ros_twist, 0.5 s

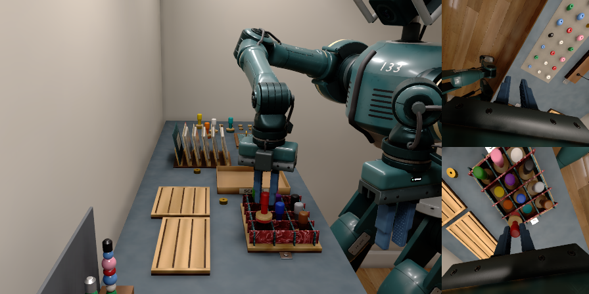R 420 101 108, -1 -2 -100, -82 58 0, 19. L 330 363 152, 1 0 -100, 100 1 1, 20. Base. Camera 738 783 466, -29 -90 -32, -95 30 2

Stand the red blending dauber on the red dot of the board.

right_twist: {linear: {x: 0.001, y: 0.001, z: -0.019}, angular: {x: 0.00, y: 0.00, z: 0.00}}
right_gripper: {position: 0.013}
left_twist: {linear: {x: 0.000, y: 0.000, z: 0.000}, angular: {x: 0.00, y: 0.00, z: 0.00}}
left_gripper: {position: 0.020}
cmd_vel: {linear: {x: 0.000, y: 0.000}, angular: {z: 0.000}}
